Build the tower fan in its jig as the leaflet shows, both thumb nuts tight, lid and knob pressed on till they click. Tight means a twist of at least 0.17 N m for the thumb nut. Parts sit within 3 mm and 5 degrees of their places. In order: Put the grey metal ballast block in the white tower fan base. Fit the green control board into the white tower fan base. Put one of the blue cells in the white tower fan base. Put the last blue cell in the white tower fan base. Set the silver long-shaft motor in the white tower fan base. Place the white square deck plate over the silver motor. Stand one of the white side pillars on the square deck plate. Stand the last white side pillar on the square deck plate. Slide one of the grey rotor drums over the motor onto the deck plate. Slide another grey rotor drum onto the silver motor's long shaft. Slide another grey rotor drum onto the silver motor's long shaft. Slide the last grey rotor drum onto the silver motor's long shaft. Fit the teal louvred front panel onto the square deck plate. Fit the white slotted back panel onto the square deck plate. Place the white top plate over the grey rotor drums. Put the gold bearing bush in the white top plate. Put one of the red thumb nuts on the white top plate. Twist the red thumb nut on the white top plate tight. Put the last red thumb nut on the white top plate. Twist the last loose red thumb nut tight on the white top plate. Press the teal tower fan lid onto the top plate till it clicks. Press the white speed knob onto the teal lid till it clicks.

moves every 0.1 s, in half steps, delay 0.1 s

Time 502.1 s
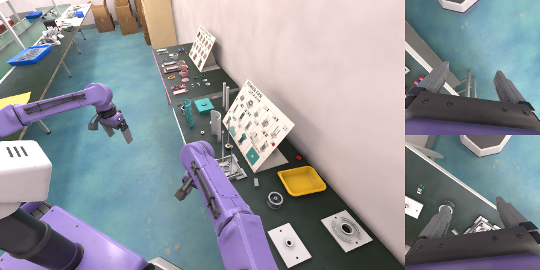C544 R489659335500600500410500543094e514593256 L401645400500600501410499544094e339585343

hold
R500496500 L500496500
R500488500e500488500 L500488500e500488500
R500474500e500474500 L500474500e500474500
R500458500e500458500 L500458500e500458500
R499446498e499448498 L500446500e502450499
R499436498e496444497 L500436500e501444497
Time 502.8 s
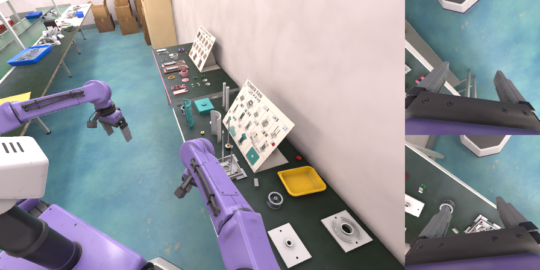C544 R489655335500600500410500543094e514588256 L401640400500600501410499544094e339580343

R500436500e496442497 L500436500e501444497
R500440500e497444499 L499440498e501444497
R500444500e500446500 L499444498e500446500
R500446500e500446500 L500446500e500446500
R500448500e501446502 L500448500e501446502
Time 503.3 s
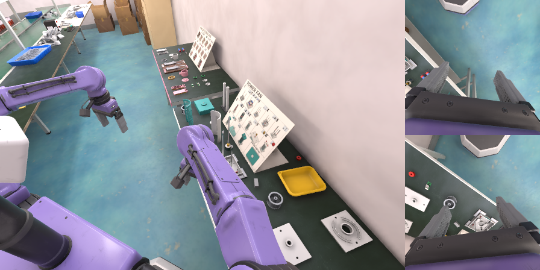C544 R489643335500600500410500543094e513578255 L401629399500600501410499544094e340570342

R500448500e501446502 L500448500e500446500
R500448500e501446502 L500448500e500446500
R500444500e500446500 L500444500e500446500
R500446500e500446500 L500446500e500446500
R500446500e500446500 L500446500e500446500
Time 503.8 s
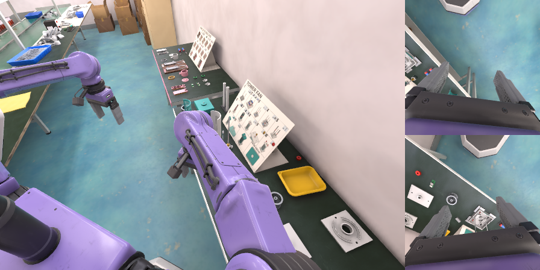C544 R489631335500600500410500543094e513565255 L401616400500600501410499544094e340557342

R500448500e500446500 L500448500e500446500
R500448500e500446500 L500448500e500446500
R500448500e500446500 L500448500e498446501
R500454500e504448503 L500456500e497448504
R500466500e504458503 L500466500e497456504
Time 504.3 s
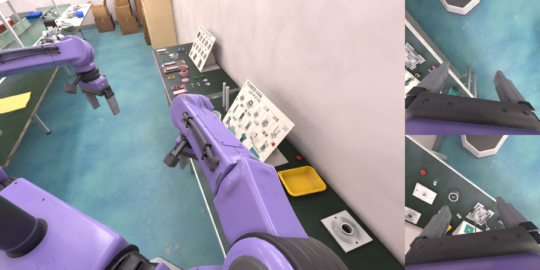C544 R489620335500600500410500543094e513553256 L401605400500600501410499544094e340546342

hold
hold
hold
hold
hold
B500500501
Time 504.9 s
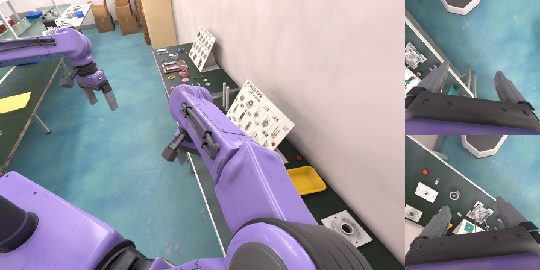C544 R489617335500600500410500543094e514550256 L401602400500600500410499544094e339542343

B500500509
B500500523
L497500499 B500500541
B500500556
R495498503 L494500501 B500500568
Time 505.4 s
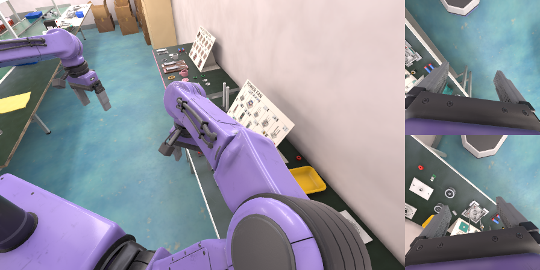C544 R482617343500600500406500534094e515550266 L389602398499600500406499535094e333542336

B500500574
L497498499 B500500575
B500500572
B500500564
B500500552
